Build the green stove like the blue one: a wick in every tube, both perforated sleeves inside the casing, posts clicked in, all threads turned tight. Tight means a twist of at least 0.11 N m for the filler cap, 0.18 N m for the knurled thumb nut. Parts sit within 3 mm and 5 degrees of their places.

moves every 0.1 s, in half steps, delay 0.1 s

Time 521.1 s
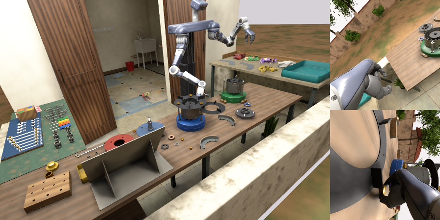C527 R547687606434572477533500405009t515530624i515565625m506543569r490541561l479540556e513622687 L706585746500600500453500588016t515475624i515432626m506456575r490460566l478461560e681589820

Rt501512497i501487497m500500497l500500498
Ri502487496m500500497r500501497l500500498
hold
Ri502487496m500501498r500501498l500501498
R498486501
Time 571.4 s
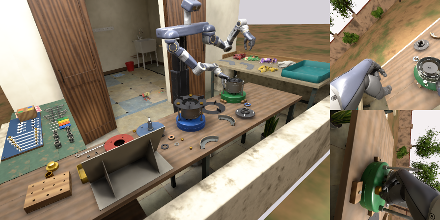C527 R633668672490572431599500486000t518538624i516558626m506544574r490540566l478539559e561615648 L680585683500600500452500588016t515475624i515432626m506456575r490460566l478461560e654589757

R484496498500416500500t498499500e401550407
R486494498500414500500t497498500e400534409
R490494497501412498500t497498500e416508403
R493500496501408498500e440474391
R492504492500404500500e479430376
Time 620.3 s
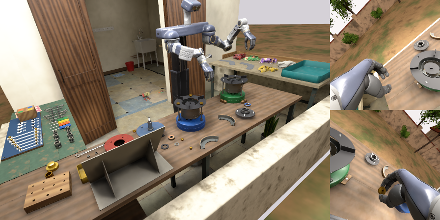C527 R587630631499600500555500417016t514529625i523562625m506558625r490543556l478542551e537562587 L681584682500600500453500588022t515472624i524435625m506435625r490459565l478461559e654588758

R594502552501458498500m500495498
R592504551501458498500
R592504551501458498500e551500528
R583504547501462498500e545496526
R567502536501468498500e532500521
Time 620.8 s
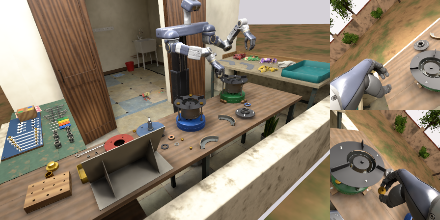C527 R613631645499600500583500445016t514529625i524562625m506558625r490543556l478542551e552564595 L681585682500600500453500588022t515472624i524435625m506435625r490459565l478461559e654588758

R543500524501480498500e518500511
R516500509501492498500
R500500500501498498500t502512497i498491497m500496498
Rt502510497i498492497m500497498
hold
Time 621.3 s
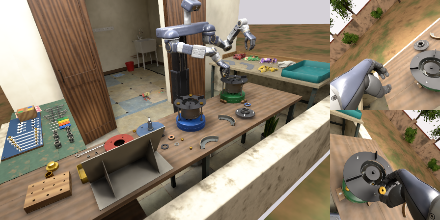C527 R621632650500600500590500456016t514529625i524562625m506558625r490543556l478542551e554564597 L681584682500600500453500588022t515472624i524435625m506435625r490459565l478461559e654587758

R498498499
Rm501498500
hold
hold
R494498498
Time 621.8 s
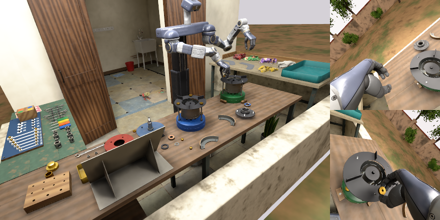C527 R621631650500600500590500456017t515529624i524561625m507558626r490543556l478542551e554564597 L681584682500600500453500588022t515472624i524435625m506435625r490459565l478461559e654587758

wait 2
R498498501
hold
R498500501
R495508505498500499500
R493516511
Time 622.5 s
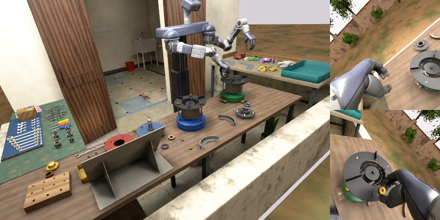C527 R621632649500600500590500456017t515529624i524561625m507558626r490543556l478542551e554564597 L681584682500600500453500588022t515472624i524435625m506435625r490459565l478461559e654587758

R493520512496500501500
R495518511494500500500
R495514509
R497510503
R496506499
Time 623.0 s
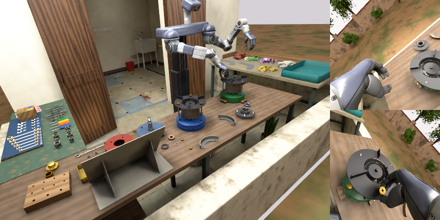C527 R620636652500600496590498456017t515529624i524561625m507558626r490543556l478542551e557567599 L681584682500600500453500588022t515472624i524435625m506435625r490459565l478461559e654587758

R497504497
R496504499
R496506499t500511498m499496498
Rt501513497
Rt501515496i498491497m500496498
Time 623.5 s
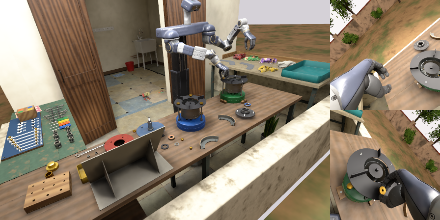C527 R620637652500600496590498456016t514529624i524561625m506557625r490543556l478542551e557568599 L681584682500600500453500588022t515472624i524435625m506435625r490459565l478461559e654587758

Rm500496498
hold
Ri499490497
R496502499
R497502497
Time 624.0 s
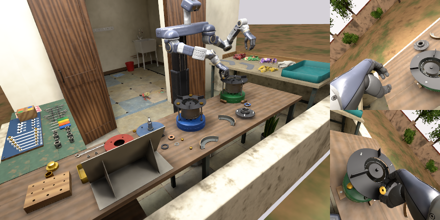C527 R620637652500600496590498456015t514529624i524561625m506557625r490543556l478542551e556568599 L681584682500600500453500588022t515472624i524435625m506435625r490459565l478461559e654587758

R499502498
R500502500
R499502504e507494504
R497502503
R495502503
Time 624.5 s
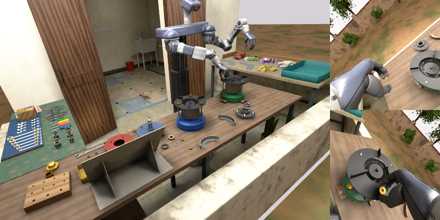C527 R620637652500600496590498456015t514529624i524561625m506557625r490543556l478542551e557567599 L680584682500600500453500588022t515472624i524435625m506435625r490459565l478461559e654588758

R493502504
R491502502
R492502500t504515497
R492502498
R495502495
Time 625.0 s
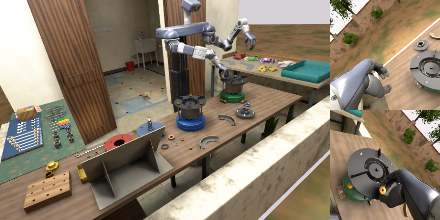C527 R620637652500600496590498456015t514530625i524562625m506557625r490543556l478542551e557567599 L681584682500600500453500588022t515472624i524435625m506435625r490459565l478461559e654588758

R499502496
R501502496
R502502499t502514495i497489496m500498499
R504502501
R501502504
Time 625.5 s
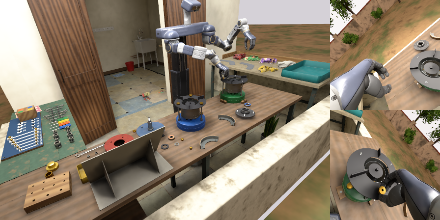C527 R620637651500600497590498456015t515529625i524561625m506557624r490543556l478542551e557567599 L680584682500600500453500588022t515472624i524435625m506435625r490459565l478461559e654588758

R498502506
R494500507
R490500506
R494502500
R497504497
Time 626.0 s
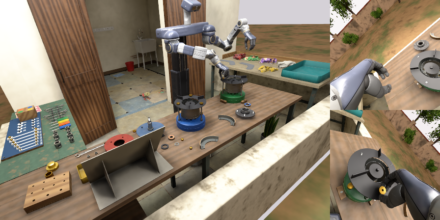C527 R620637652500600496590498456015t515529624i523562625m506557624r490543556l478542551e557567599 L681584682500600500453500588022t515472624i524435625m506435625r490459565l478461559e654588758

R497504497
R497504497
hold
hold
R497490495
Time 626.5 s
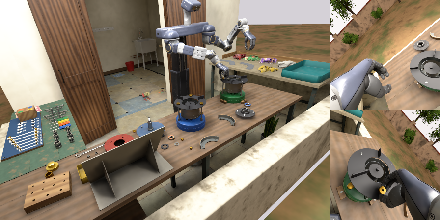C527 R620637652500600496590498456015t515529624i523562625m506557624r490543556l478542551e557567599 L681584682500600500453500588022t515472624i524435625m506435625r490459565l478461559e654588758

R498476493
R503468490e494476492
R503470488
R501480490
hold
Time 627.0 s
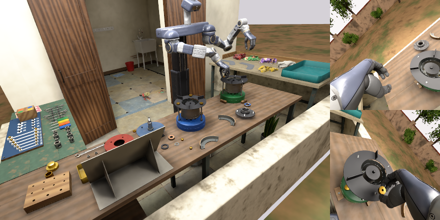C527 R621631649500600496590498456015t515529624i523562625m506557624r490543556l478542551e555563597 L681584682500600500453500588022t515472624i524435625m506435625r490459565l478461559e654587758

Rt501514497m500498500
hold
hold
hold
R494508507502500499500
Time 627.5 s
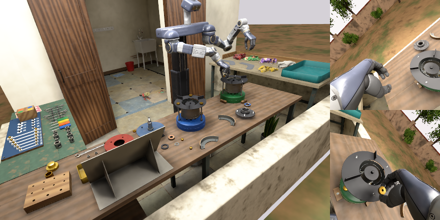C527 R621631649500600496590498456015t514529625i523562625m506557625r490543556l478542551e555563597 L681584682500600500453500588022t515472624i524435625m506435625r490459565l478461559e654588758

R493516512
R490520514504500499500
R493520512505500497500
R494516507
R496510501
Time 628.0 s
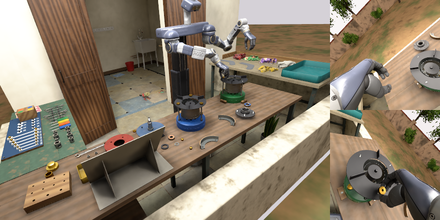C527 R620636652501600500590499456015t514529625i523562625m506557625r490543556l478542551e555568598 L681584682500600500453500588022t515472624i524435625m506435625r490459565l478461559e654587758

R498506499
R498504499
R498504499
R496506499t502513496i499490497
Rt502515496
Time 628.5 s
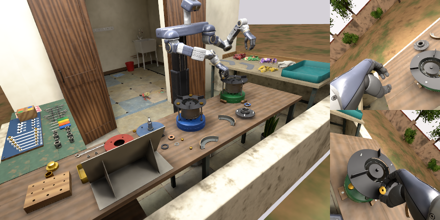C527 R620637652502600500590498456015t514529625i523562625m506557625r490543556l478542551e555568598 L681584682500600500453500588022t515472624i524435625m506435625r490459565l478461559e654587758

hold
Rt502514496i498489496
hold
hold
R498502499
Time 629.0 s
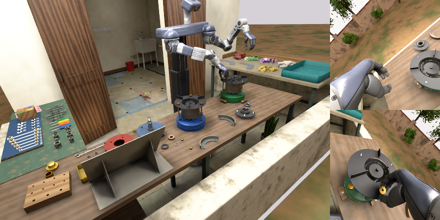C527 R620637652502600500590498456015t514529624i524561625m506557625r490543556l478542551e555569598 L681584682500600500453500588022t515472624i524435625m506435625r490459565l478461559e654588758

R499502498e504490501
R498502499e505492503
R499502502e503502503
R499502502
R497502503
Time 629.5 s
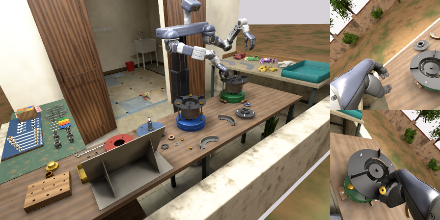C527 R620637652502600500590499456015t514529624i524561625m506557625r490543556l478542551e555568598 L681584682500600500453500588022t515472624i524435625m506435625r490459565l478461559e654588758

R495502505
R493502504
R491502502
R492502500
R492502498
